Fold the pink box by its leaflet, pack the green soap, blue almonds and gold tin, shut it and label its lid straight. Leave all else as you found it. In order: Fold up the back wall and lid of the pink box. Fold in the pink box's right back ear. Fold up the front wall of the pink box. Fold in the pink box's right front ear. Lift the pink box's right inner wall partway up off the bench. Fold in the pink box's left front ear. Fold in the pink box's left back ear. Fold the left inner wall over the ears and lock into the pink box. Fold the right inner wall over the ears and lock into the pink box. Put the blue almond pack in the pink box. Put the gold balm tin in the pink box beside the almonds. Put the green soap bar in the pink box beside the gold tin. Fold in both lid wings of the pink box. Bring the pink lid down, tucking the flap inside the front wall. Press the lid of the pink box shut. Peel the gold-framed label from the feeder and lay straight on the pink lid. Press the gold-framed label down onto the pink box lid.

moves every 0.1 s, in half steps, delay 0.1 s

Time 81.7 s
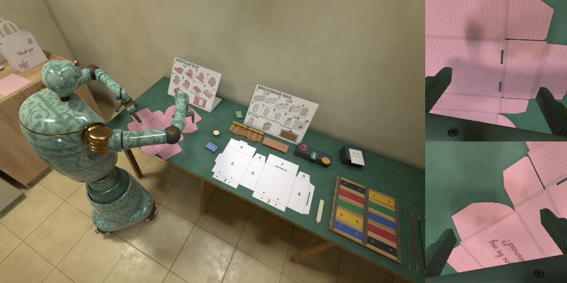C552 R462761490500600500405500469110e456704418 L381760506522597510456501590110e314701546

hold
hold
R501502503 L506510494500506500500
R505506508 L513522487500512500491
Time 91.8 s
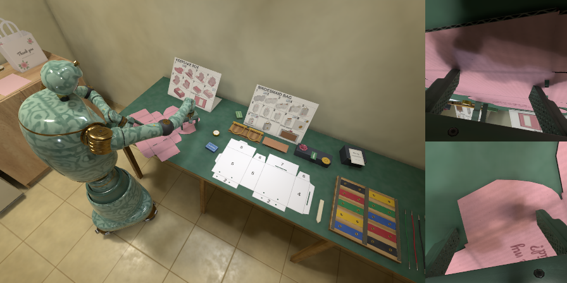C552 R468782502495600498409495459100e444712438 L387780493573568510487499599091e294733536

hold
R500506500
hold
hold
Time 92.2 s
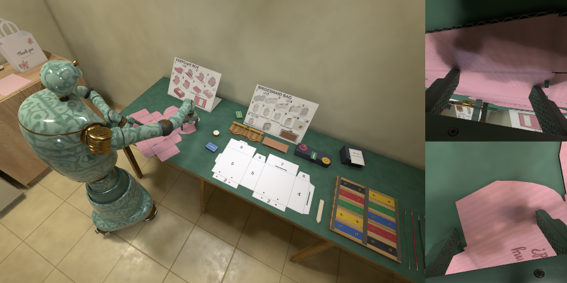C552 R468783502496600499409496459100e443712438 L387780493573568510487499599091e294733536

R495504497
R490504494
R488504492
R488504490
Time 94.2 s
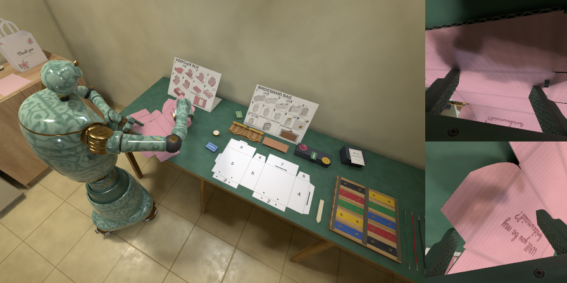C552 R459756497488593536403496478101e459706406 L387780493573568510487499599091e294733536

R446442454499482502500
R439452447499480502500
R433462438499478502492
R427480432498478503500
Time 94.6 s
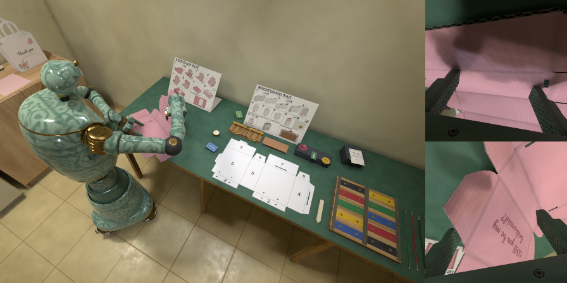C552 R449744489485593535405496468101e461700397 L387780493573568510487499599091e294733536

R424500430498478503492
R426512431493476507500
R432516432489476510495
R435524439484478514500
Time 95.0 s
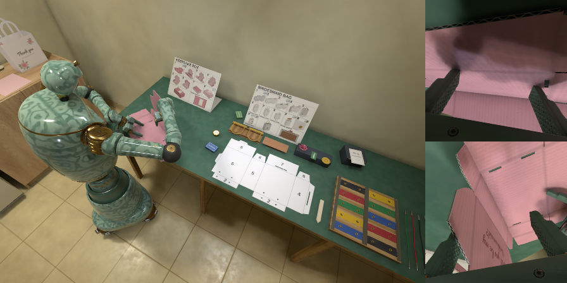C552 R431741472477593529413494450085e461698386 L387780493573568510487499599091e294733536

R437532446479482518500
R443538452474488522500
R448542459472494522500
R460540470475496520500
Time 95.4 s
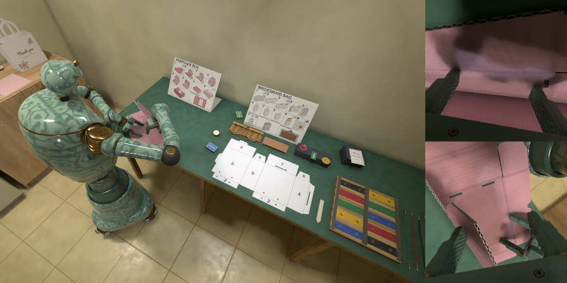C552 R418747459463592512422476442080e460700384 L387780493573568510487499599091e294733536

R474530481481498514500
R496508495494500506500
R517486511508502498500
R540470523520504491500
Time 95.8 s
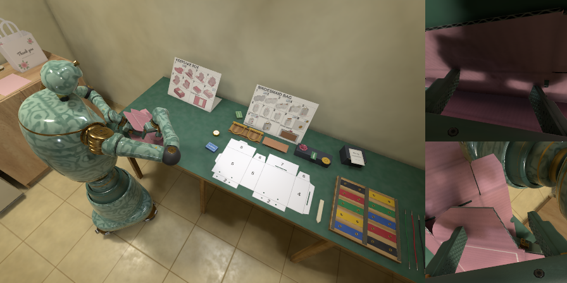C552 R412753455454589500426462444080e460703386 L387780493573568510487499599091e294733536

R558462535526504488500
R569468540531504489500
R577478542531506492500
R585490542526506505500
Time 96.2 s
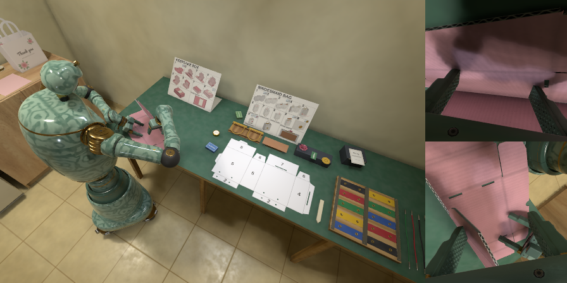C552 R423746461460590518423478441080e460700381 L387780493573568510487499599091e294733536

R588502540518506521496
R588520533509506527500e501514517
R585538526502506530496
R580546520498506529500
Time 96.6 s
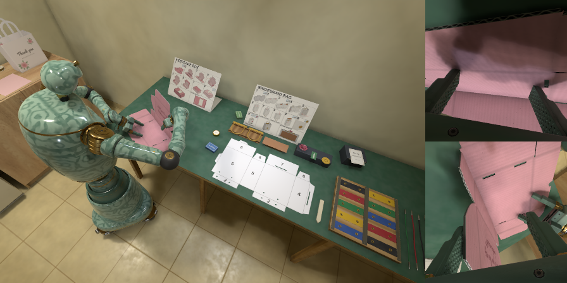C552 R442746469452581532422477441076e459702380 L387780493573568510487499599091e294733536

R571548515494504527500
R553540510495504523500
R533526507496502514500
R514514504
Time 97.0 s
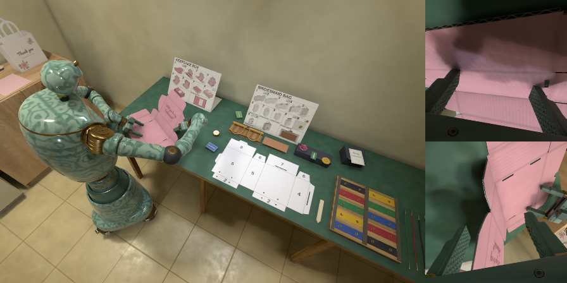C552 R457755472437570532427460444072e459708391 L387780493573568510487499599091e294733536

R503504502500502500497
R502502501500502500497
hold
hold
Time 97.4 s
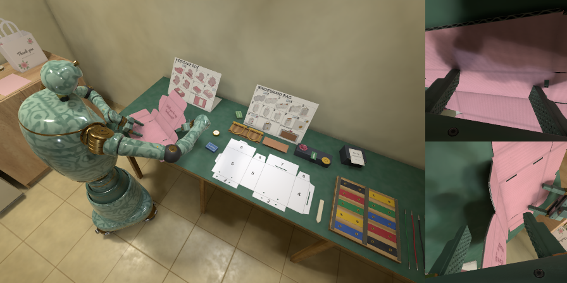C552 R459757473435569532428458445069e459709394 L387780493573568510487499599091e294733536

hold
hold
hold
R501500503
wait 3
R492512497
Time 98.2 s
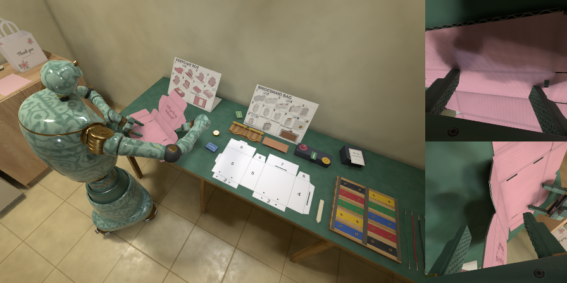C552 R459757473435569532428458445069e459709394 L387780493573568510487499599091e294733536

R478524493499500502500
R460540484498500503500
R446556477495502504500
R438558474
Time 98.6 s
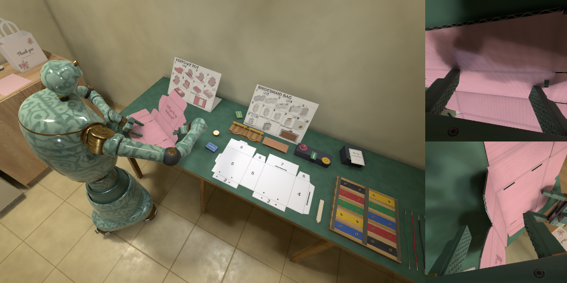C552 R452764470434569531428456446069e458711391 L387780493573568510487499599091e294733536

R439548473499500502496
R446520473505500496500
R455496474509500489485
R456488484512500481500
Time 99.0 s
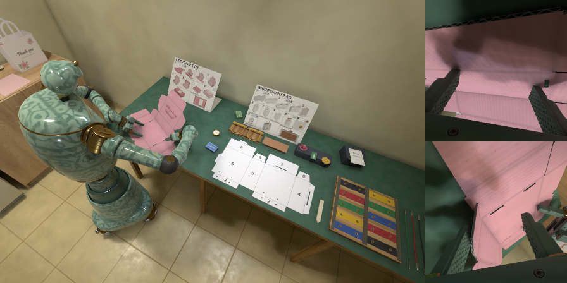C552 R440771464436570533427458446052e456714381 L387780493573568510487499599091e294733536

R454488497518500476483
R464492512520500472500
R472498525520500472482e499492490
R475502539519500474500
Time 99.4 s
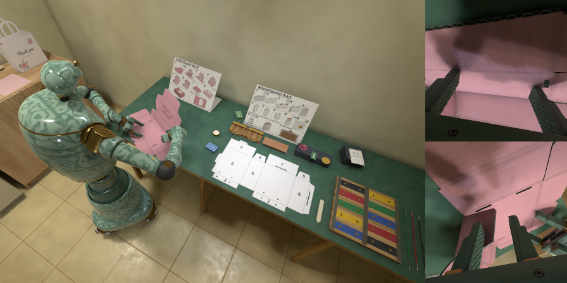C552 R431769465450576543421481442019e455711371 L387780493573568510487499599091e294733536

R478506550522500474485
R481514559522500474500
R485522564518500476500
R490526560515500481500
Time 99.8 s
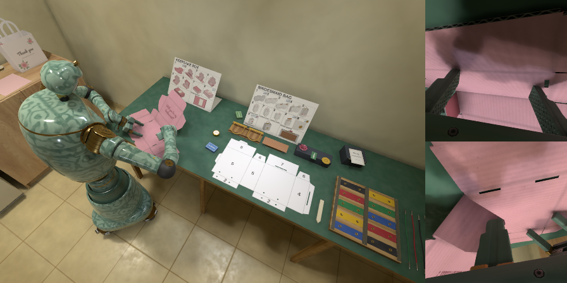C552 R426771476466576555420506441000e455714375 L387780493573568510487499599091e294733536

R496530550512500484500
R504528538508500488500
R505520525504502493500
R494498498502502497500
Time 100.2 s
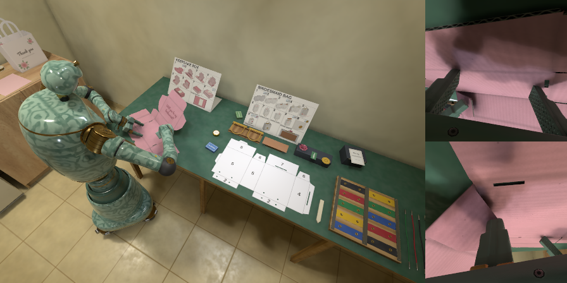C552 R425777486473575561421519442000e453721382 L387780493573568510487499599091e294733536

R477476473499500497500 L497520501
R471458460490502494500 L497506501497502505500
R472454458480502490510 L501490503496502507503
R469462459476504489509 L510480506492496512500
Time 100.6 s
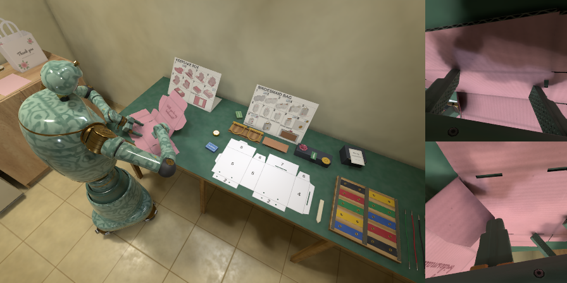C552 R420770480477578558421520442000e453720380 L386780493572569509488499599091e294733536

R464476456476504489518 L515478510491490521500e545474512
R456496453474504488500 L517486511490484527500e556474510
R454512454474504488520 L519492512489482528504
R453520458475502487500 L519494512488482530500
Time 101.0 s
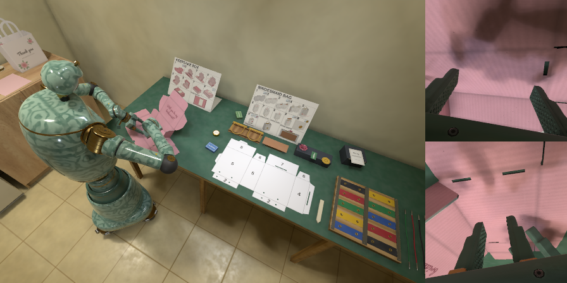C552 R413766471485588545421517441028e455717383 L389777495562578510481503598094e302728538

R456522465475502487520 L517494511488482530500
R458522473474504488500 L517498511489480528500
R461520480476504489519 L517500511489480528504
R464520486476504489500 L518504509488482530500
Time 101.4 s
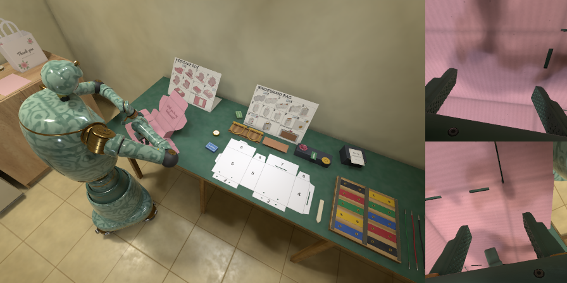C552 R403771463496596527421513441082e454721394 L394776498539592510464506593102e315723538

R465518492476504489519 L518508505488482530500
R467518493477504488500 L518512505489482528500
R472522492480504487500 L518514505489482528504
R482526495492502483500 L519516503489482528500
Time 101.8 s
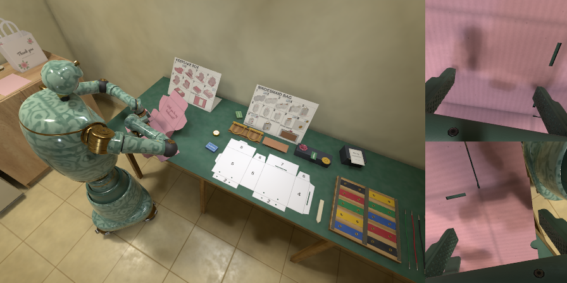C552 R396775461504599512420510441106e451723411 L398778500519598506451504587102e326719535

R492528497507500481500 L519516500490482527500
R498522499511500486500 L512516500495490516500
R500512500508500491500 L503516499500498504500
R501508503506500490500 L498518499500500500500
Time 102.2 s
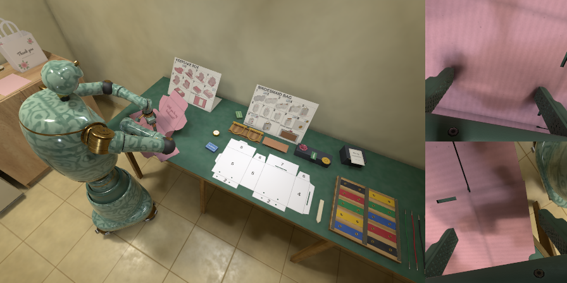C552 R394781461516598512421520442106e447726418 L402781500500600500441500581106e336717529

R501506503505500492500 L498518499
R503504502505500496500
L498518499
hold
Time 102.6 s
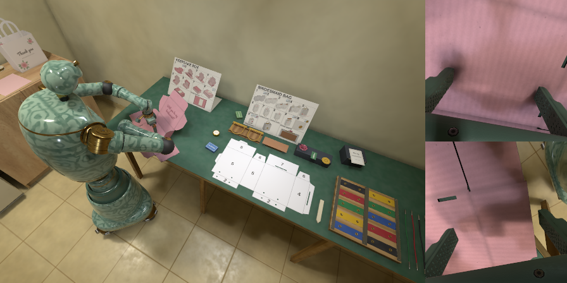C552 R394782461522596517423528443106e446727419 L402782501500600501441499581106e336718528

hold
R507498504503500495500 L498520499
R513494509508500488500
R517492511509500487500 L500522500
R515492510508498488500 L500524500
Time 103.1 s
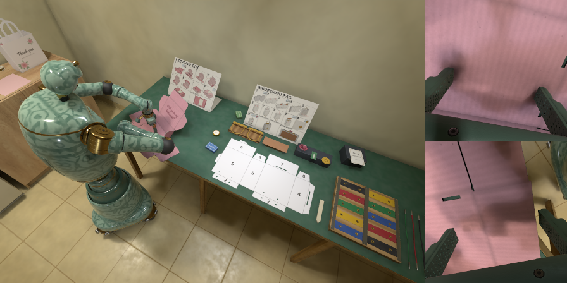C552 R395781462526595520424533444106e446727419 L402782501500600501441499581106e337718528

R513486509
R511480509500500500500
R512478510497502505500
R511478512495502508500
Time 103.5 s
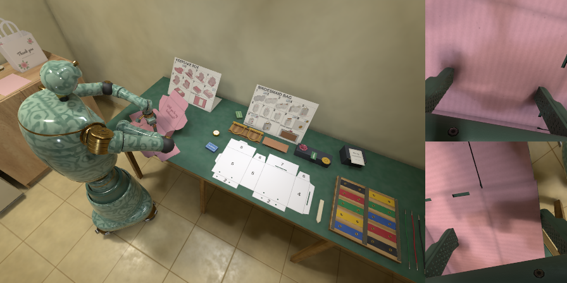C552 R397779463530593522426537444107e447726421 L402782501500600501440499580106e337718528

R510486511
hold
hold
R512490510498502506500
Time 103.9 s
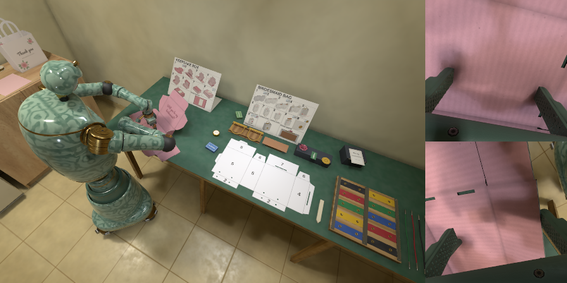C552 R398776463526595519424532443107e448723420 L402782501500600501440499580106e337718528

R516482515492502512500
R522480517490500515500 L498524499497500501500
R525482516489502517494 L497524498
R529484514489502517500
